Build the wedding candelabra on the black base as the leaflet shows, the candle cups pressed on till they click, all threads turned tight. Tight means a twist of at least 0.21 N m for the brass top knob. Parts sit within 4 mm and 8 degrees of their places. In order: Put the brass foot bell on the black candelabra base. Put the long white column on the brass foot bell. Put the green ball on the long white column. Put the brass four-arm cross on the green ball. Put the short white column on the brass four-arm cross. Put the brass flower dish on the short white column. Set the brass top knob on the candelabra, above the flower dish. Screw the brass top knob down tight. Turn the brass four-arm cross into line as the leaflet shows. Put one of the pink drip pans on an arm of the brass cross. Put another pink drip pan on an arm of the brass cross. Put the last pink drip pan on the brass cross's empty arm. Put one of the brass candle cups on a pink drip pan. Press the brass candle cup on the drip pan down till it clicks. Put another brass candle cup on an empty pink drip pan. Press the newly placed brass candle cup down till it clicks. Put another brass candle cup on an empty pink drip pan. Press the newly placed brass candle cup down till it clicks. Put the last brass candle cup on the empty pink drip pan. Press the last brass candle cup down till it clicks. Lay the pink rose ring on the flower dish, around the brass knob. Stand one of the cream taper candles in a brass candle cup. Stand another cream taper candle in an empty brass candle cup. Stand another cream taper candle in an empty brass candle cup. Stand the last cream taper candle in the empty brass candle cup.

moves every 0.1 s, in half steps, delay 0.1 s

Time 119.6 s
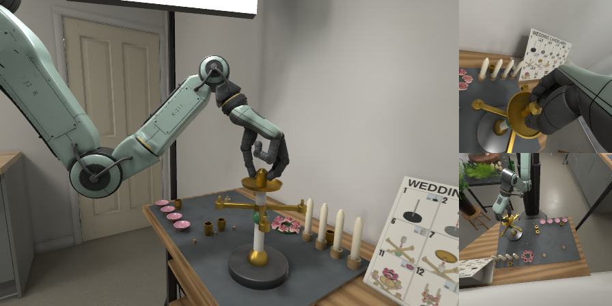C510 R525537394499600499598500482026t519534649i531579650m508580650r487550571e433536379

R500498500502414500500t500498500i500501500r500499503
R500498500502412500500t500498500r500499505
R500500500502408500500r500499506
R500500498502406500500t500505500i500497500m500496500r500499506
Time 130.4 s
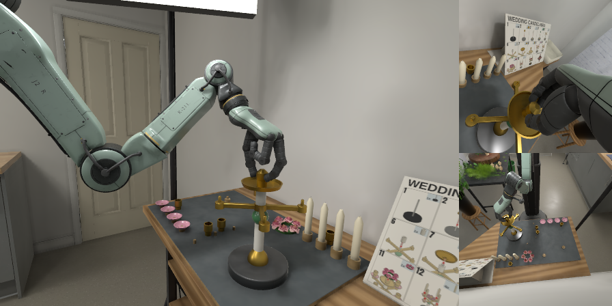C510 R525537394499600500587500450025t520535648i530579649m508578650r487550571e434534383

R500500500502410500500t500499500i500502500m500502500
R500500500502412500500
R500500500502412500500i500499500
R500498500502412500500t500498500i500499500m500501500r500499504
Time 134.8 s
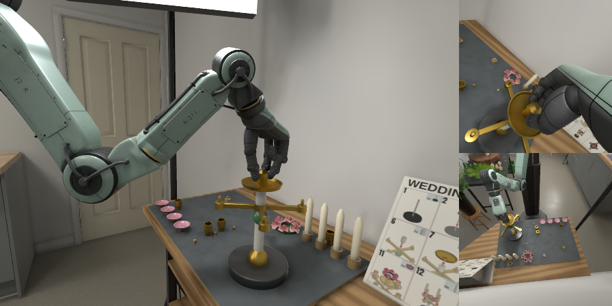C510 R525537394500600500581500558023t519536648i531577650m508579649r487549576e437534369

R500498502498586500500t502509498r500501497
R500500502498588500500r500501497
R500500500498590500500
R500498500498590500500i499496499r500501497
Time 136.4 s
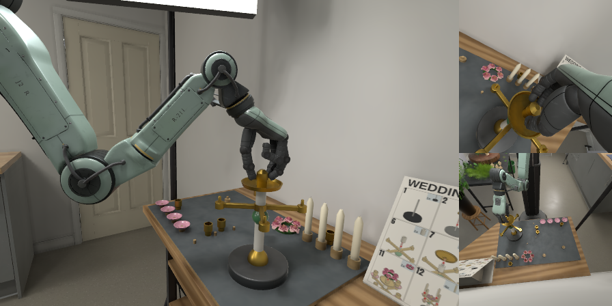C510 R525538394499600499593501537031t519531649i531581650m508581650r487549571e434536372

R500498500502408500500t501505500i499496500m500496500
R500500500502408500500m500495500
R502498500504434499500t500503500i500496500
R502498500504472501500i500501500m500500499
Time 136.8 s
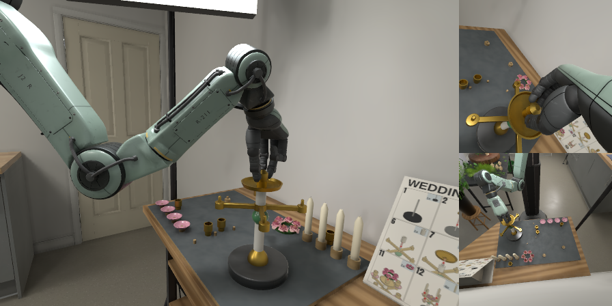C510 R525538394500600498548501588025t520534649i530578650m508578650r487548579e445530367

Rt499506498i500500499m500499499r500500498
R498498500t499511497i500498499m500498499r500500496
Rm500497499
R500500502500528500500i500497500m500496499r500500496
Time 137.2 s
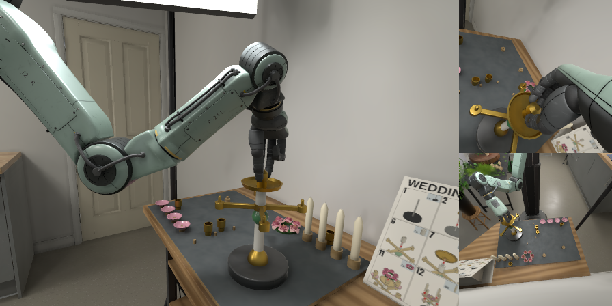C510 R525537394500600500537500593024t520535648i530578649m508578649r487548577e447528365

R500500502498568500500t500509498r500500497
R498500502498588498500r500500497
R498500502500592498500t503509498m499495499r500501497
R500500502500590500500t505509498i499496499r500501497
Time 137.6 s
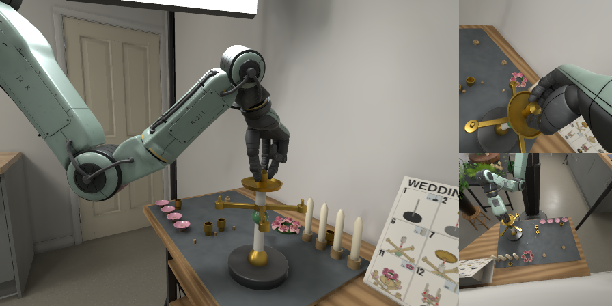C510 R525538394500600500571501570022t516536648i531577650m509578650r487548573e440533368

R500500502500590500500t506509498r500501497
R500500502498588498500
R500500502498588498500r500501498
R500500502498588500500
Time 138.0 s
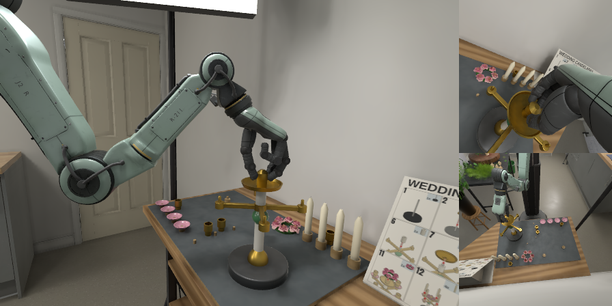C510 R525538394499600500599501510022t517536648i531577650m508577650r487550569e432537375

R500500502498590500500
R502500500498594500500t505508498r500501499
R500500500498566500500t502504499i499498499m500498499
R500500500498522500500t501500500i500501500m500501500r500500501
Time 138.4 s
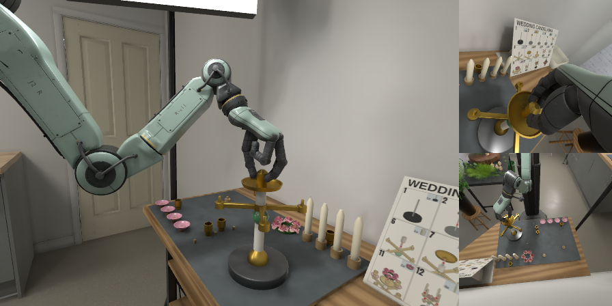C510 R525538394500600501584501445022t518536648i531577650m508577650r487551568e435534384

R500500500498476500500t500499500r500499501
R500500498500440500500i500501500m500501500
R500500498500422500500t500499500i500501500m500501500
R500500500500418500500t500498500i500502500m500503500
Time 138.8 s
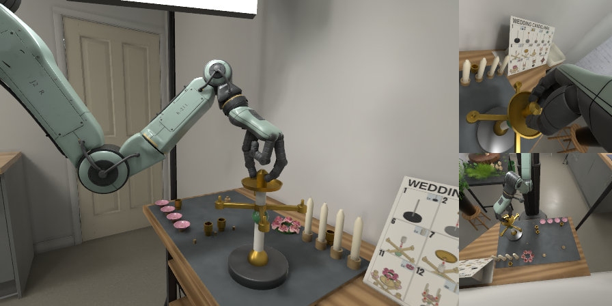C510 R525538394500600500589500455025t518534648i531579650m508578650r487550569e434535383

R500500500500416500500t499497500i500502500m500503500
R500500500502416500500t501500500i499500500m500499500r500499505
R500498500502418500500t502504500i500496500m500495500r500498511
R500498498502418500500
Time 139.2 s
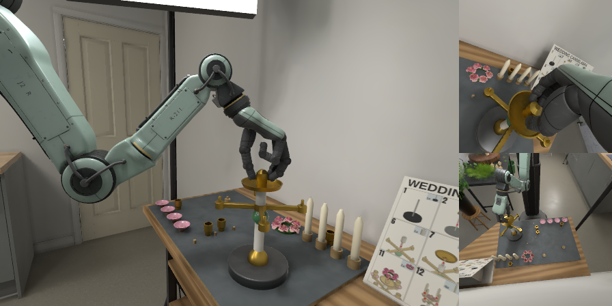C510 R525538394499600499599501517029t518532648i531580650m508581650r487550570e432536374

R500498498502442500500t501500500i500501500m501500500
R500500500502476500500t500503499i500501500m500499499r500500501
Rt499507498i499498499m500497498r500500497
Rt499505499i500498500m500498499
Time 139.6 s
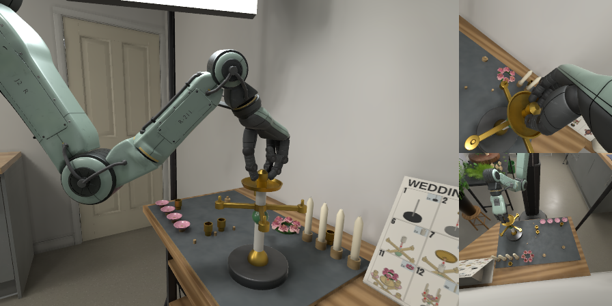C510 R525538394500600499583500555026t520534648i531579650m508578650r487548579e436535370

R500498500r500500496
Rt501509498i500497499m500495498r500500496
Rt501516496i499493498m500492497
Rt502525492i498489497m499488495r500500497
